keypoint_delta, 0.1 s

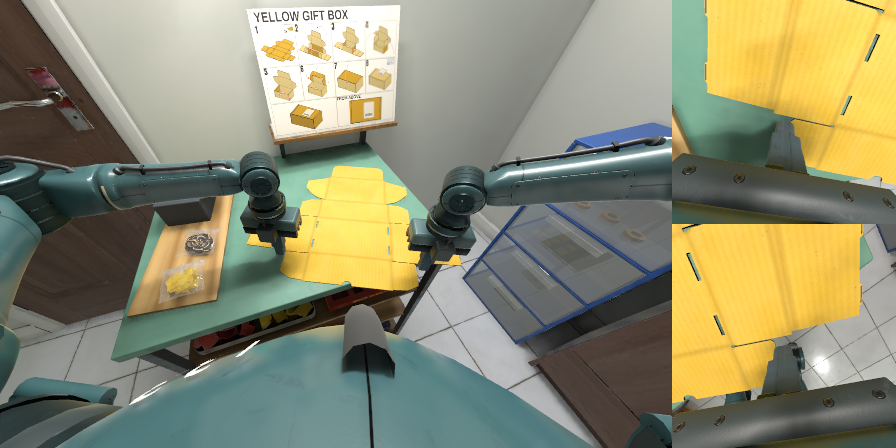R 198 430 276, -1 100 0, 99 1 -11, 0. L -133 431 321, -1 100 0, 99 1 -12, 0. Base. Head 6 47. Camera 1217, 0 73 68, 100 0 0

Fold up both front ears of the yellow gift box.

R503510486500500500500500500 L492509482500500498500500498 B500500500
